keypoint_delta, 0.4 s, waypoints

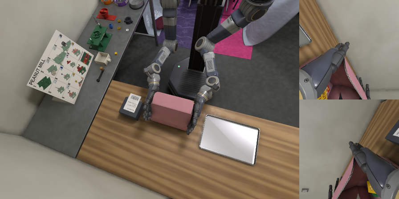R -57 795 262, 61 -12 -79, -74 29 -61, 30, tips 55 104 74, 26 143 97, 4 154 102, -17 142 101, -40 124 82. L 42 795 229, -97 -12 -21, -17 -29 94, 30, tips 56 -104 74, 26 -143 96, 4 -154 102, -18 -145 97, -40 -124 81. Base. Camera 1008, -13 92 36, 99 14 0

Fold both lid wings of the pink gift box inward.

R501515510517522514515531506t500500500i500500500r499503495l499498503 L505515508496522522493530515t500500501i500500500m500501500r500501501l499502504 B500500500
